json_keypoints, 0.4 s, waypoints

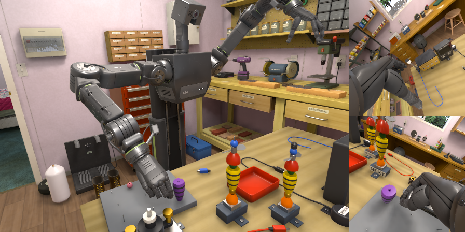R 487 -487 63, 8 33 -94, 97 -23 0, 3, tips 13 27 104, 13 49 105, 6 37 57, -8 33 51, -17 33 46. L 553 133 425, 0 0 -100, -100 0 0, 81, tips 13 10 103, 18 -89 104, 3 -90 105, -11 -90 102, -24 -88 86. Base. Camera 852 -763 419, -72 62 -31, 66 75 -5
{"right": {"points": [476.9, -526.7, 176.0, 475.1, -484.8, 63.0, 497.9, -490.1, 63.1], "thumb": [12.6, 26.8, 104.1], "index": [13.2, 48.8, 105.4], "middle": [5.6, 37.0, 56.6], "ring": [-7.9, 33.2, 51.0], "little": [-17.1, 33.0, 46.0]}, "left": {"points": [553.2, 132.6, 545.3, 502.6, 132.7, 425.4, 603.2, 132.8, 425.1], "thumb": [12.7, 10.4, 103.3], "index": [17.7, -89.0, 104.3], "middle": [3.3, -89.5, 105.2], "ring": [-10.5, -90.1, 102.1], "little": [-23.6, -87.9, 85.7]}, "base": [0.0, 0.0, 0.000]}

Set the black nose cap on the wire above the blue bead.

{"right": {"points": [520.1, -505.1, 280.9, 525.1, -463.8, 167.9, 543.8, -470.9, 167.9], "thumb": [13.6, 38.2, 100.7], "index": [15.0, 37.7, 101.2], "middle": [5.6, 37.0, 53.8], "ring": [-7.9, 33.2, 48.4], "little": [-17.1, 33.2, 43.4]}, "left": {"points": [553.6, 132.5, 545.3, 503.1, 132.6, 425.3, 603.7, 132.6, 425.2]}, "base": [0.3, 0.3, 0.001]}
